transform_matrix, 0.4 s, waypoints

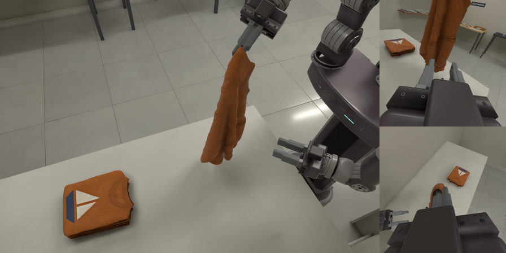R 575 -50 1365, 73 39 -56, 58 -79 20, 2. L 458 101 1088, 64 -76 -14, -76 -65 -1, 37. Base. Camera 847 363 1732, -19 -55 -82, -94 33 0
right matrix: 0.366 0.576 0.731 0.575 0.469 -0.793 0.389 -0.050 0.804 0.201 -0.560 1.365; gripper: 0.002
left matrix: 0.088 -0.764 0.640 0.458 -0.113 -0.645 -0.755 0.101 0.990 -0.006 -0.143 1.088; gripper: 0.037
base: 0.000 0.000 0.000

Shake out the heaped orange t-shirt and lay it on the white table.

right matrix: 0.366 0.575 0.732 0.575 0.468 -0.793 0.389 -0.050 0.804 0.200 -0.559 1.365; gripper: 0.000
